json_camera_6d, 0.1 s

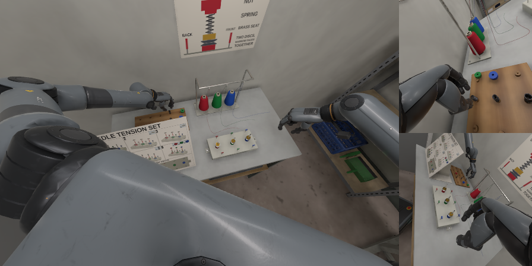R 391 -19 598, 0 48 88, -86 -45 24, 21, tips 17 20 123, 26 72 125, 6 44 75, -13 40 67. L -196 -158 838, 0 47 88, -72 62 -32, 20, tips 17 -28 123, 25 -65 124, 6 -65 124, -13 -40 67. Base. Head 22 62. Camera 741, 0 -47 -88
{"right": {"position": [0.391, -0.019, 0.598], "rotation": [-0.508, 0.758, -0.408, -0.861, -0.446, 0.243], "gripper": 0.021, "thumb": [0.017, 0.020, 0.123], "index": [0.026, 0.072, 0.125], "middle": [0.006, 0.044, 0.075], "ring": [-0.013, 0.040, 0.067]}, "left": {"position": [-0.196, -0.158, 0.838], "rotation": [0.697, 0.633, -0.336, -0.717, 0.618, -0.324], "gripper": 0.020, "thumb": [0.017, -0.028, 0.123], "index": [0.025, -0.065, 0.124], "middle": [0.006, -0.065, 0.124], "ring": [-0.013, -0.040, 0.067]}, "base": [0.000, 0.000, 0.000], "head": [0.380, 1.083]}

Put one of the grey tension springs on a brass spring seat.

{"right": {"position": [0.390, -0.019, 0.598], "rotation": [-0.508, 0.758, -0.408, -0.861, -0.446, 0.243], "gripper": 0.021, "thumb": [0.017, 0.020, 0.123], "index": [0.026, 0.072, 0.125], "middle": [0.006, 0.044, 0.076], "ring": [-0.013, 0.040, 0.067]}, "left": {"position": [-0.193, -0.146, 0.854], "rotation": [0.698, 0.633, -0.335, -0.716, 0.619, -0.323], "gripper": 0.021, "thumb": [0.017, -0.028, 0.123], "index": [0.025, -0.065, 0.125], "middle": [0.006, -0.065, 0.125], "ring": [-0.013, -0.039, 0.067]}, "base": [0.000, 0.000, 0.000], "head": [0.379, 1.082]}
